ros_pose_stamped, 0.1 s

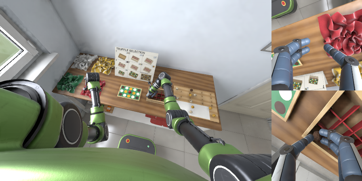R 539 -18 861, -10 10 -99, 70 -70 -14, 13, tips 0 -15 145, 12 14 146, -12 15 146. L 452 451 942, 0 0 -100, 39 92 0, 32, tips 0 25 145, 12 -24 146, -12 -24 147. Base. Camera 99 17 1709, 48 11 -87, 23 -97 0
right_pose: {position: {x: 0.5391, y: -0.0178, z: 0.8615}, orientation: {x: -0.923, y: -0.378, z: 0.027, w: 0.065}}
right_gripper: {position: 0.0127}
right_thumb: {thumb_x: 0.0000, thumb_y: -0.0151, thumb_z: 0.1453}
right_index: {index_x: 0.0115, index_y: 0.0143, index_z: 0.1464}
right_middle: {middle_x: -0.0115, middle_y: 0.0153, middle_z: 0.1462}
left_pose: {position: {x: 0.4521, y: 0.4508, z: 0.9423}, orientation: {x: 0.197, y: 0.980, z: 0.000, w: 0.001}}
left_gripper: {position: 0.0315}
left_thumb: {thumb_x: 0.0000, thumb_y: 0.0250, thumb_z: 0.1453}
left_index: {index_x: 0.0115, index_y: -0.0236, index_z: 0.1462}
left_middle: {middle_x: -0.0115, middle_y: -0.0237, middle_z: 0.1466}
base: {forward: 0.0000, left: 0.0000, turn_left: 0.000}

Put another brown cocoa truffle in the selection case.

right_pose: {position: {x: 0.5394, y: -0.0183, z: 0.8537}, orientation: {x: -0.923, y: -0.378, z: 0.026, w: 0.065}}
right_gripper: {position: 0.0000}
right_thumb: {thumb_x: 0.0000, thumb_y: -0.0146, thumb_z: 0.1448}
right_index: {index_x: 0.0115, index_y: 0.0138, index_z: 0.1459}
right_middle: {middle_x: -0.0115, middle_y: 0.0148, middle_z: 0.1457}
left_pose: {position: {x: 0.4521, y: 0.4508, z: 0.9424}, orientation: {x: 0.197, y: 0.980, z: 0.000, w: 0.001}}
left_gripper: {position: 0.0319}
left_thumb: {thumb_x: 0.0000, thumb_y: 0.0252, thumb_z: 0.1453}
left_index: {index_x: 0.0115, index_y: -0.0230, index_z: 0.1462}
left_middle: {middle_x: -0.0115, middle_y: -0.0241, middle_z: 0.1467}
base: {forward: -0.0001, left: 0.0001, turn_left: 0.000}
